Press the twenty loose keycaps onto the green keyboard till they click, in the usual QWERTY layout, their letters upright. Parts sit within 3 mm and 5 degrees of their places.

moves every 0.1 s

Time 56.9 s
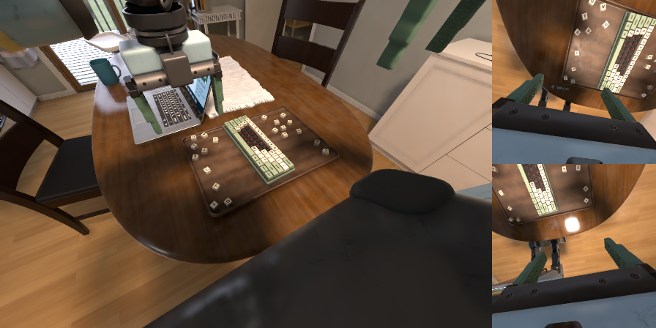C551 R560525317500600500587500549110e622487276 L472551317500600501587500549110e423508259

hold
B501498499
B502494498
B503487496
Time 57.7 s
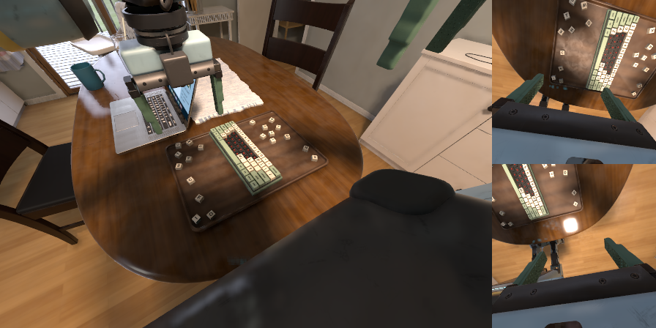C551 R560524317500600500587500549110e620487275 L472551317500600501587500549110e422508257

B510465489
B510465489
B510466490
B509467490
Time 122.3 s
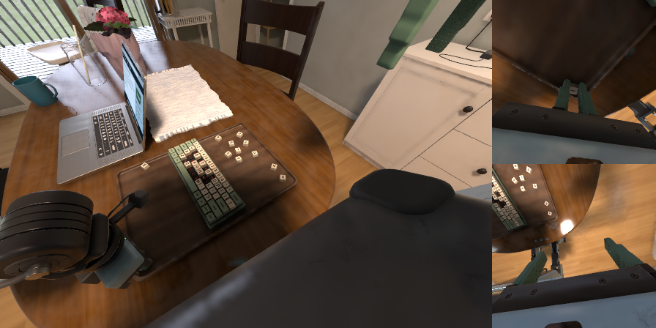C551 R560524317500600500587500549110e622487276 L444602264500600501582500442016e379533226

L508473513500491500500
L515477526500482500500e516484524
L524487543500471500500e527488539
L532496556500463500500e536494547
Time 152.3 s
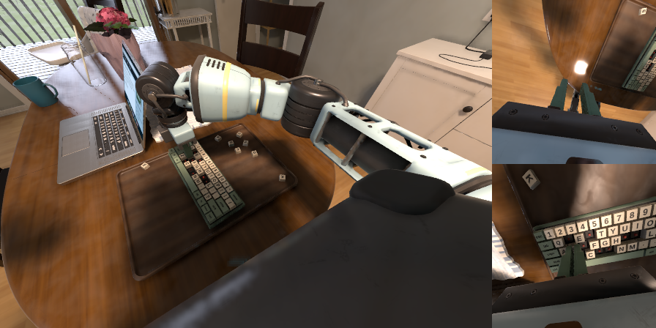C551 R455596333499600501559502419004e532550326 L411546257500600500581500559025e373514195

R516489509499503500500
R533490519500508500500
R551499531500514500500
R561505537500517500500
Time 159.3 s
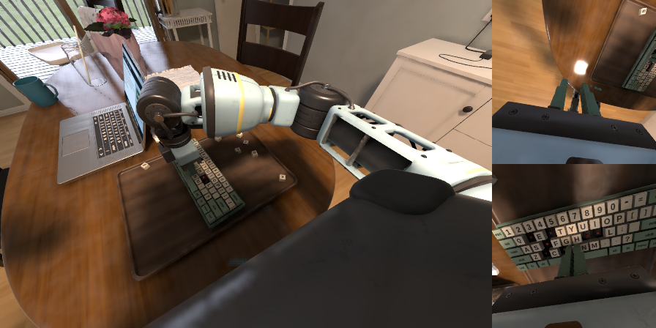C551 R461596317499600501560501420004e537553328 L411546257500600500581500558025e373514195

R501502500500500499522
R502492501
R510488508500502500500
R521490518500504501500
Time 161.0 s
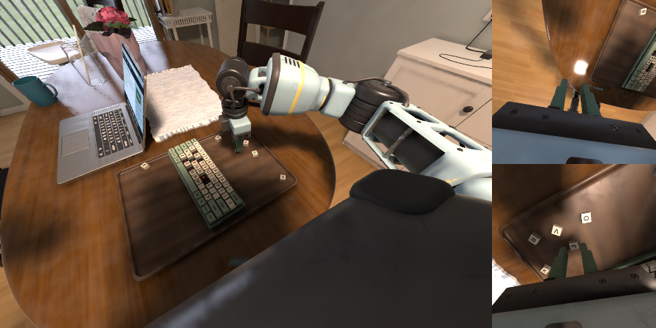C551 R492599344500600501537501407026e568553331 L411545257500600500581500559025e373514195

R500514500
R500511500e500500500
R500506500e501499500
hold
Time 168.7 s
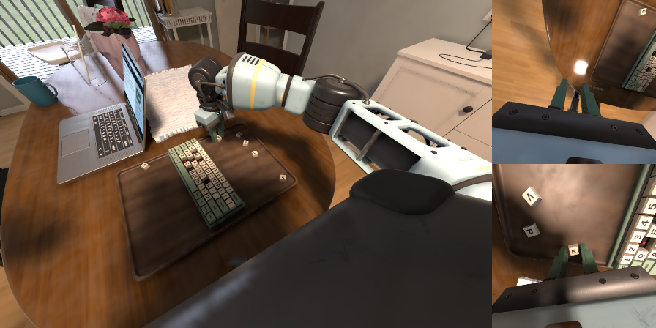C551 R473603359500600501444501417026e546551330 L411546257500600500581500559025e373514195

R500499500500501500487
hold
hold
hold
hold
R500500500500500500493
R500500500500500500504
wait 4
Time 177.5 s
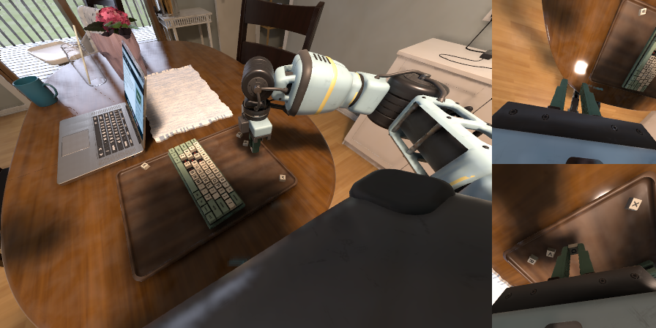C551 R504596340500600501530501404017e581548330 L411546257500600500581500559025e373514195

R459486491500529500500
R448495489500539500500
R443500487500543500500
R443501487500543501500
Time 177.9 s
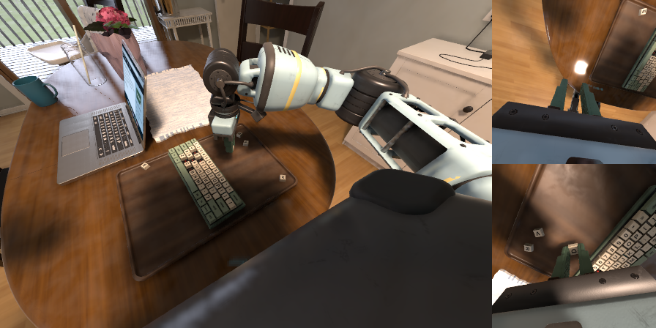C551 R487592336500600501486501401017e561548332 L411546257500600500581500559025e373514195

R444502487500544501500
R446503488501543500500
R455504490501535500500
R467505492501525500500
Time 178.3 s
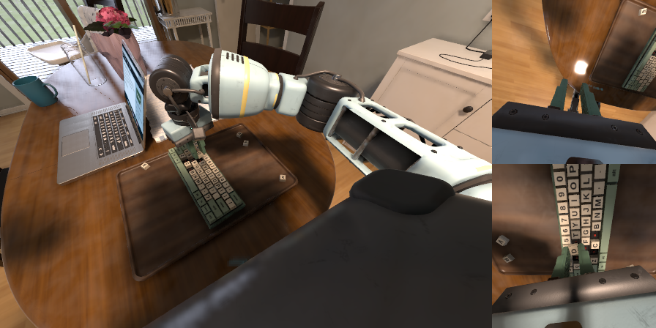C551 R462593330500600501427501431017e539549328 L411546257500600500581500559025e374514195

R483503496500514501500
R495501499
hold
hold
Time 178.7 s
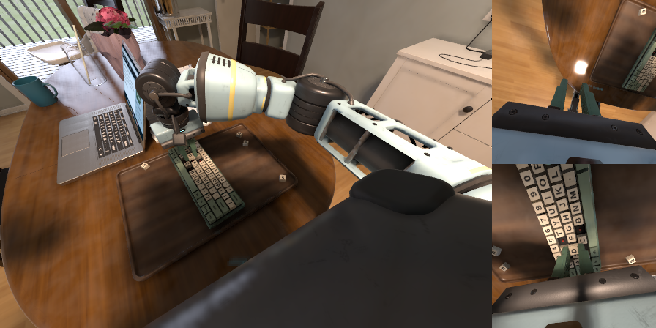C551 R458594329499600501419500441017e535549327 L411546257500600500581500558025e373514195

R500503500
R500506500
R501507501
R500505501500500500510
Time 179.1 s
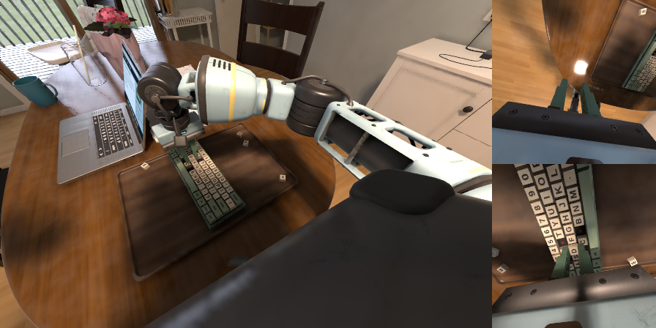C551 R458595329499600501420500441017e535550327 L411546257500600500581500559025e373514195

R500503500500500499506
hold
R500498500500500500500
R500496500
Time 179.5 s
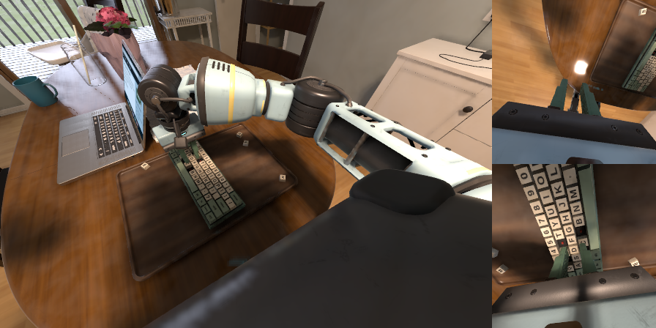C551 R458596329500600501420500441023e535550327 L411546257500600500581500559025e373514195

R500496500
hold
hold
hold
R500500500500500500484
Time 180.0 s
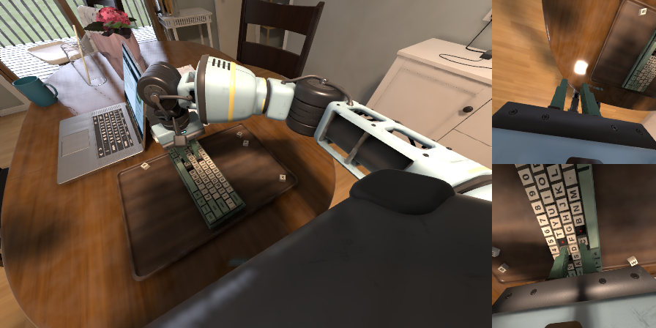C551 R458595329500600501420500441023e535550327 L411546257500600500581500559025e373514195

hold
hold
hold
R500502500
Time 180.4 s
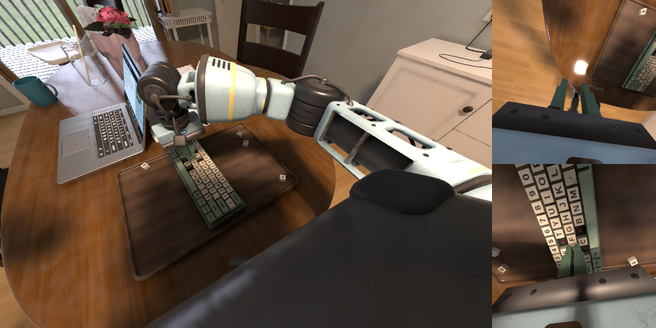C551 R458595329500600501420500441003e535550327 L411546257500600500581500559025e373514195

R500505500
R500509500
R500512500
R501514500
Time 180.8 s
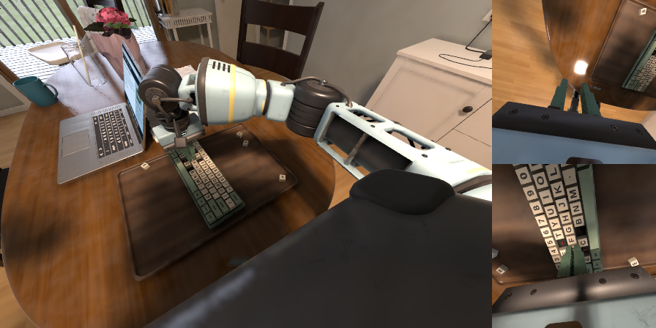C551 R457596330499600501420500441003e535551327 L411546257500600500581500559025e373514195

hold
hold
R500502500500500499522
R502492501500499499500
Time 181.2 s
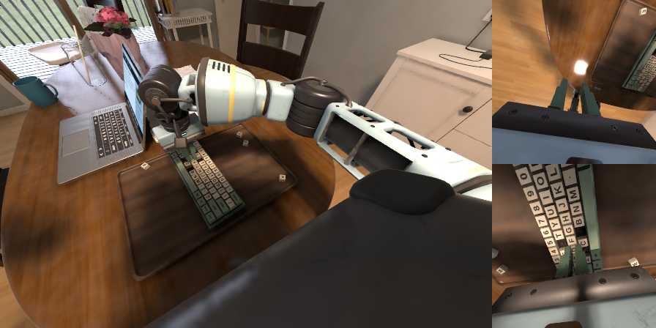C551 R458596329500600501420501440014e535550327 L411546257500600500581500559025e373514195

R513489508500493500500
R528490516500485501500
R546495526500476500500
R558499533500470500500e555495511
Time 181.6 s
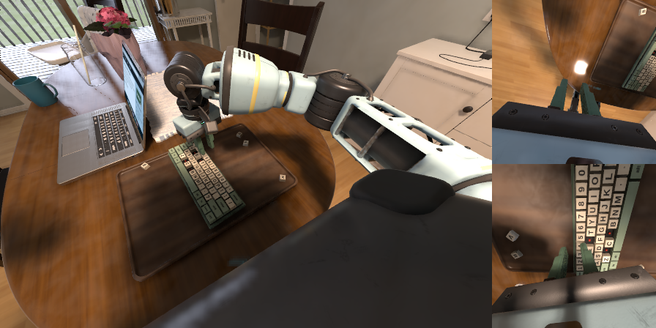C551 R472593338500600501438501421025e546549330 L411546257500600500581500559025e373514195

R563503536499468500500e561497507
R562505535499468500500e555498503
R551509529500474500500
R536512520500481500500
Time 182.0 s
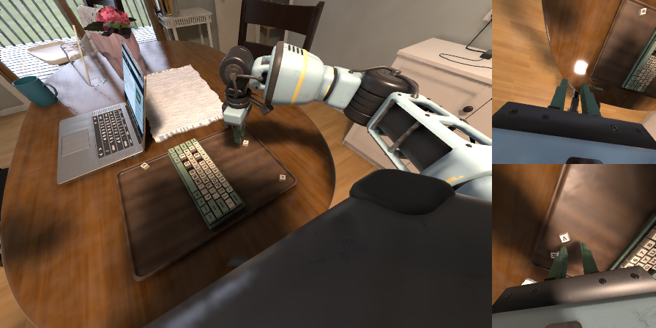C551 R493595350499600501472500404025e569548332 L411546257500600500581500558025e373514195

R519509510500489499500
R507503504
hold
hold
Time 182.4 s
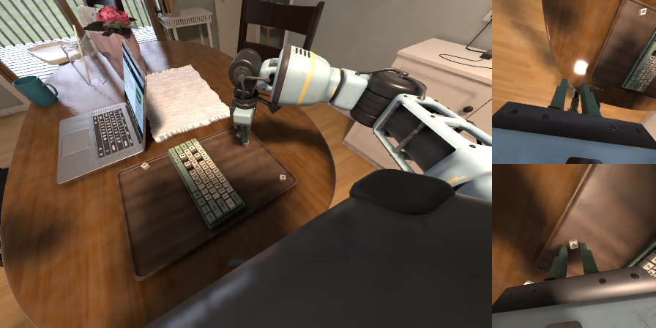C551 R499597353500600500481500402025e573549331 L411546257500600500581500559025e373514195

R500507500
R500514500
R500515500
R500511500
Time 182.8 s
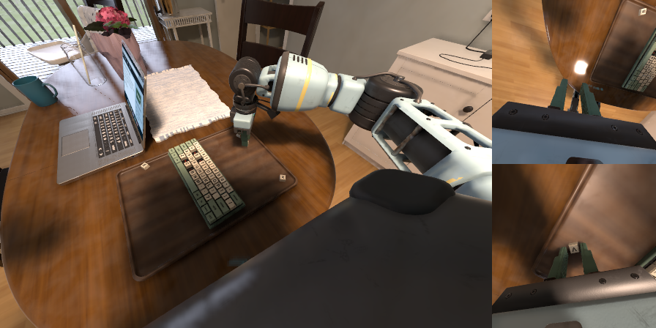C551 R498602353500600500481500402025e573551331 L411546257500600500581500559025e373514195

R500506500
R500502500
R500500500
R500500500500501500487
hold
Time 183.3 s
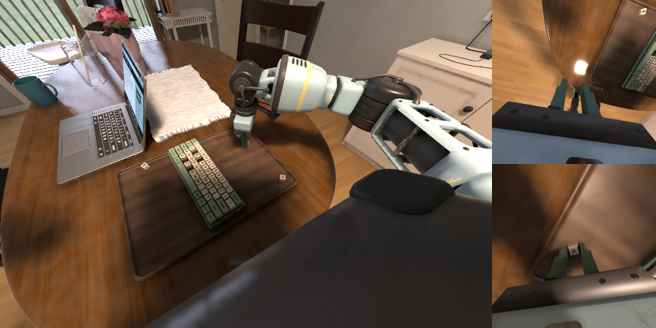C551 R499603353500600500481500402020e573551331 L411546257500600500581500559025e373514195

hold
hold
hold
R500500500500499500493
R500500500500499500504
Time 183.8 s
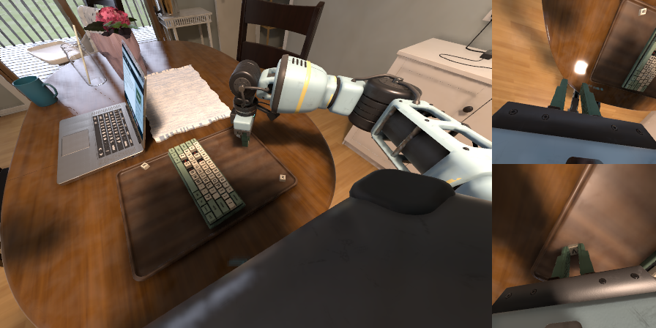C551 R499603353500600500481500402017e573551331 L411546257500600500581500559025e373514195

hold
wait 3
R500488500
R499477499500502500500
R493473495500510500500
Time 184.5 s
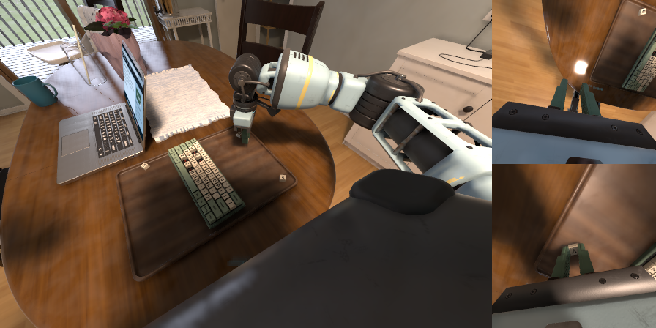C551 R499600353500600501481501402017e573549331 L411546257500600500581500559025e373514195

R486477489500521500500
R477486483500534500500
R472496478500544500500
R470500476500549500500
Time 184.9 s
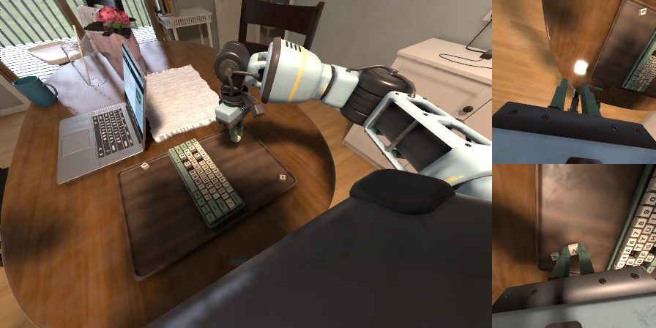C551 R492592347500600501446500416017e566548332 L411546257500600500581500559025e373514195

R470500476500550500500
R469500476500550500500e472500499
R469501476500550500500
R469500476500551500500
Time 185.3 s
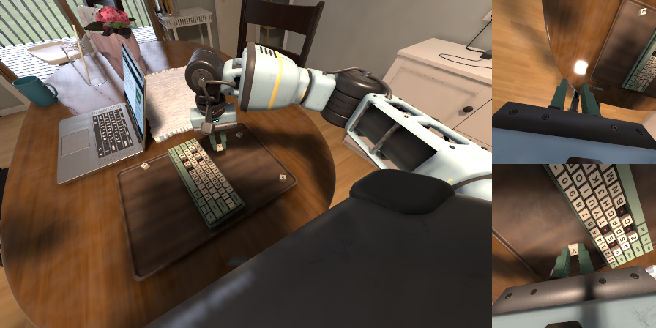C551 R477592336500600501402500483017e554549331 L411546257500600500581500559025e373514195

R469500476500552500500
R468501476500553500500
R468503475500552500500
R473504479500545500500
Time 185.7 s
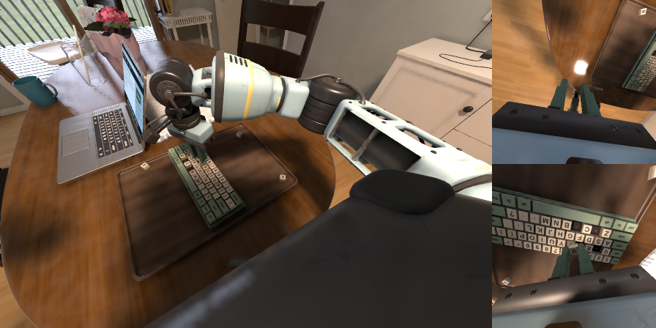C551 R464592325500600501417500556017e540551328 L411546257500600500581500559025e373514195

R480504484500535500500
R488503491500521501500
R496502496
hold
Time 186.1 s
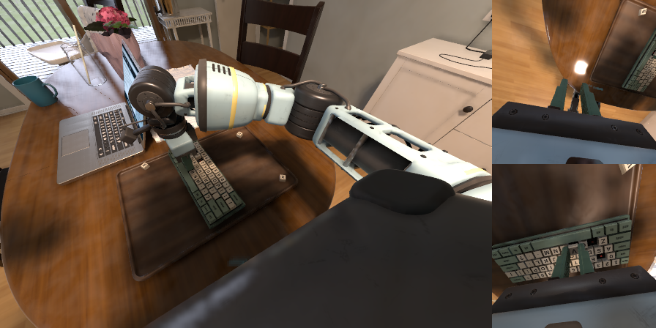C551 R458594320499600501440499580017e535552326 L411546257500600500581500558025e373514195

R501500500500500500500
R500500501
hold
hold
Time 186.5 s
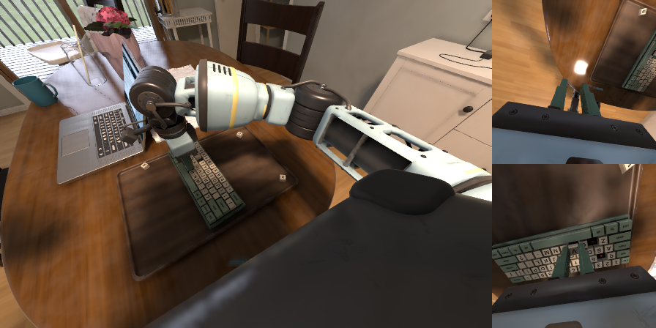C551 R458594321499600501441499580017e535552326 L411546257500600500581500559025e373514195

R500502500
R500505500
R500506500
R500506500500500499510
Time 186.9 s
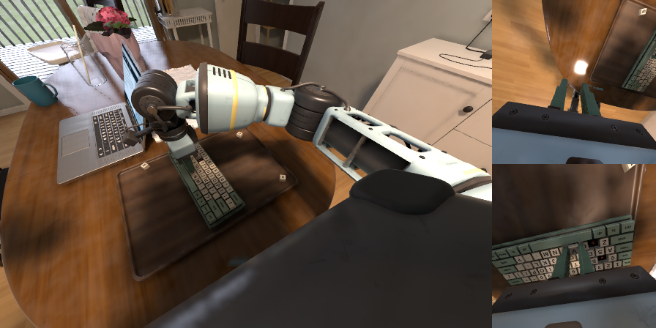C551 R458595321499600501440499580017e535553326 L411546257500600500581500559025e373514195

R500503500500500500505
R499501500
R500498501
R500497500
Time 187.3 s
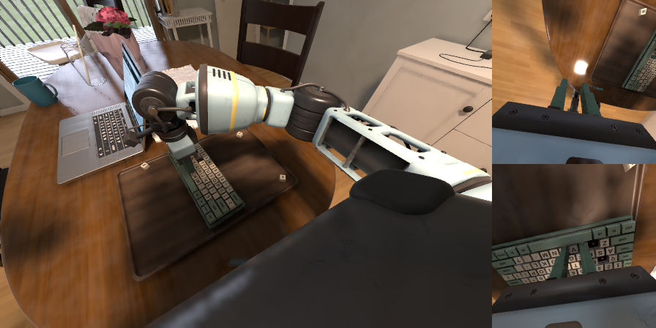C551 R458596321499600501440499580022e535553326 L411546257500600500581500559025e373514195

R500496500
hold
hold
hold
R500500500500500500485
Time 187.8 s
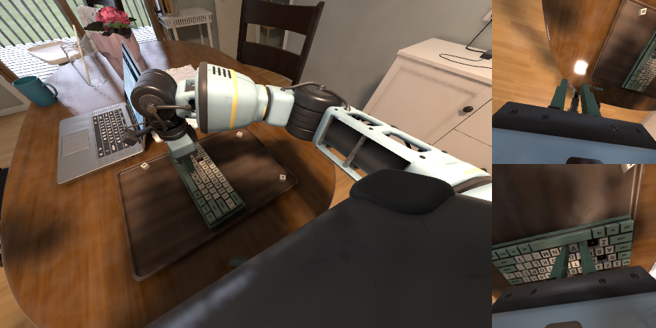C551 R458595321499600501440499580022e535553326 L411546257500600500581500559025e373514195

hold
hold
hold
R500501500
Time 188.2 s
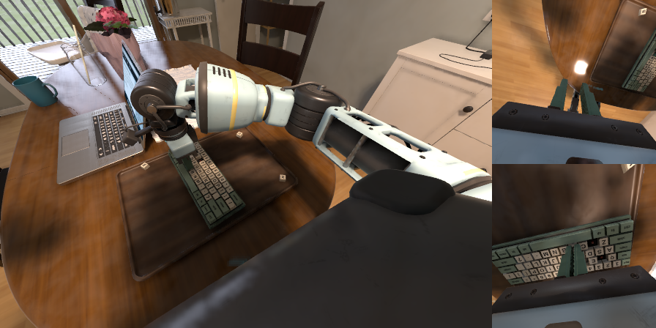C551 R458595321499600501440499580004e535553326 L411546257500600500581500559025e373514195

R500505500
R501508500
R501511500
R501514500
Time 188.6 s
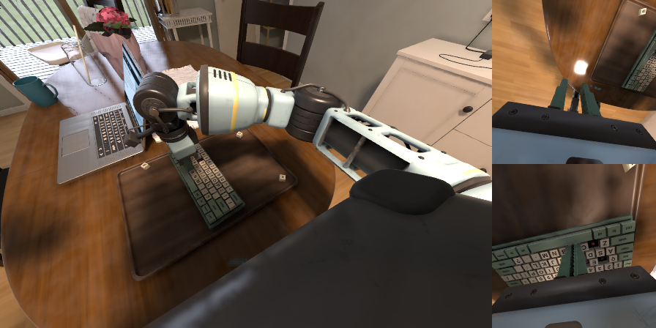C551 R458596321499600501440498580004e535554326 L411546257500600500581500559025e373514195

R501515500500500499500
hold
hold
R501502500499500499522
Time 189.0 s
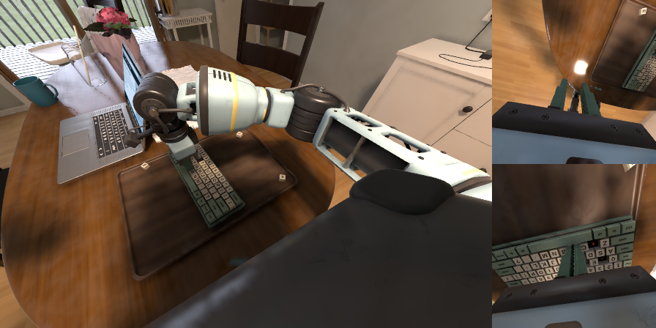C551 R458596321499600501441498580004e535554327 L411546257500600500581500559025e373514195

R502492501
R508488510500497500500
R518489521500493500500
R529496535500490500500
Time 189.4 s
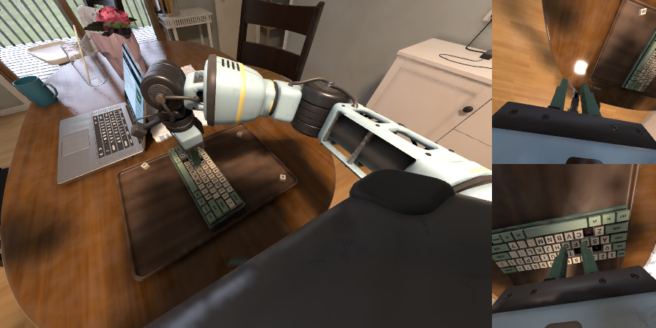C551 R463593327500600501435499576026e538552328 L411545257500600500581500559025e373514195

R537499546500489500500
R541500550500488500500
R542500550500488500500
R541502550500488500500
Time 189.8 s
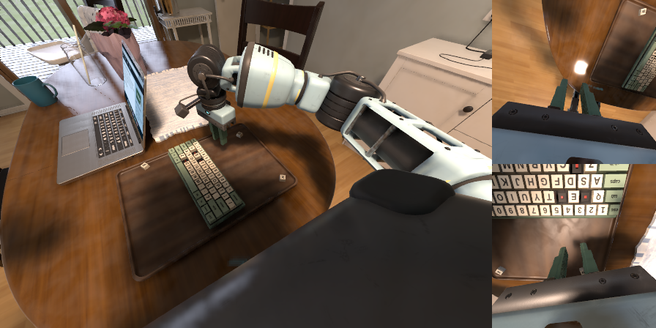C551 R480593348500600500423499564026e554550331 L411545257500600500581500559025e373514195

R539505549500488500500
R533510540501490500500
R524512528501493500500
R513509515501496500500
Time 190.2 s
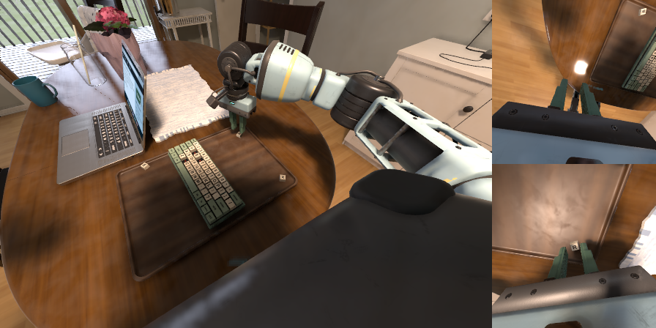C551 R492597364499600501415499553026e563551331 L411545257500600500581500559025e373514195

R504503505500498500500
hold
hold
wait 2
R499500499
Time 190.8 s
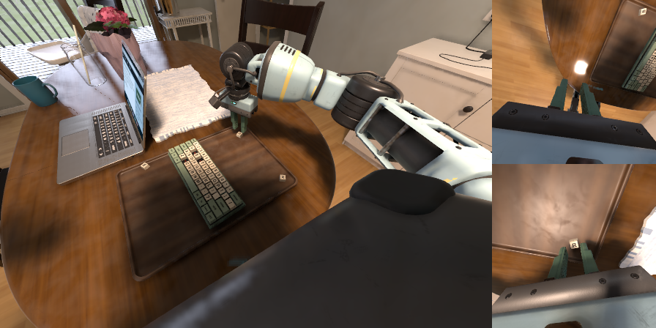C551 R493597364499600501415499552026e563551332 L411546257500600500581500559025e373514195

hold
hold
hold
R500507500
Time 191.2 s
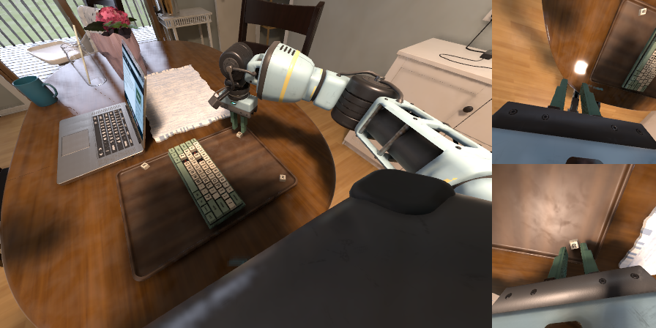C551 R492597364499600501415499552026e563551332 L411546257500600500581500559025e373514195

R500514501
R501515501
R500511500
R500506500
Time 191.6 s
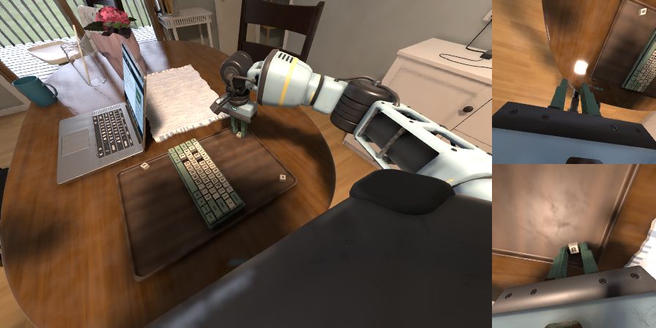C551 R492602364499600501415499552026e563553331 L411546257500600500581500558025e373514195

R500502500
hold
R500500500501500499487
hold
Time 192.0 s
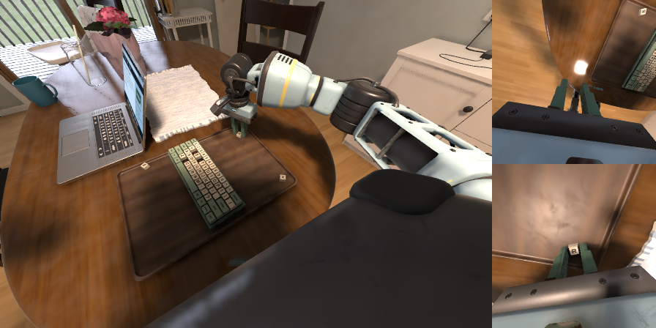C551 R492603364499600501415499552024e563553331 L411546257500600500581500559025e373514195

R500500500500500500500
hold
R500500500500500500493
R500500500500500500504
hold
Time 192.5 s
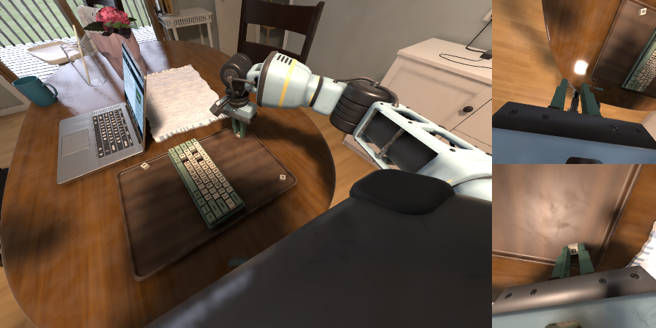C551 R492603364500600501415499552017e563553331 L411546257500600500581500559025e373514195

hold
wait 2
R500489500
R499477499500498500500
R495472495500488500500
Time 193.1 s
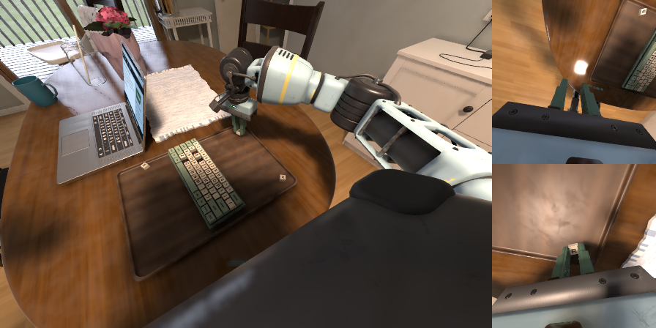C551 R492598364500600501414499552017e563551331 L411546257500600500581500559025e373514195

R491477490500476500500e495485502
R486486484500463500500
R482495479499453500500
R480500477499448500500
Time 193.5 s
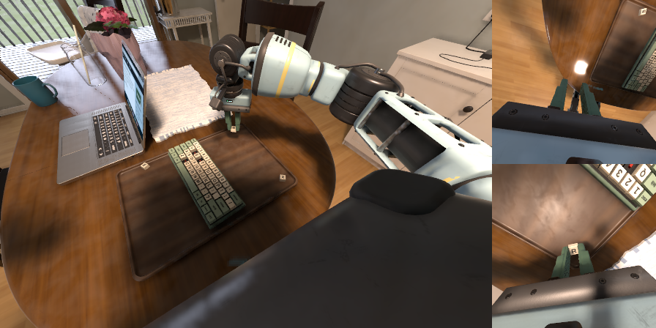C551 R487592357500600501400500503017e560547332 L411545257500600500581500559025e373514195

R480500477500447500500
R480500477500447500500
R480500477500447500500
R480500477500447500500
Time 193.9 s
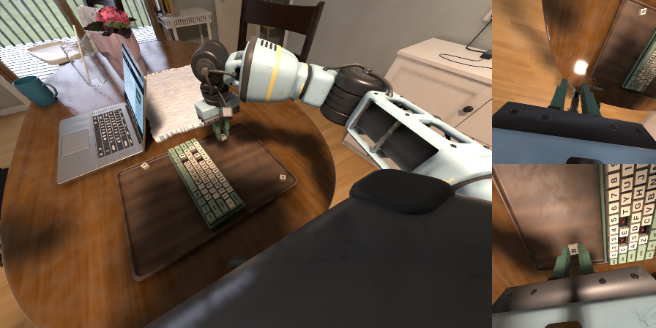C551 R479592347500600501427501432017e554547331 L411545257500600500581500559025e373514195

R480500477500448500500
R480500477499447500500
R480500477499447500500
R480501478500448500500
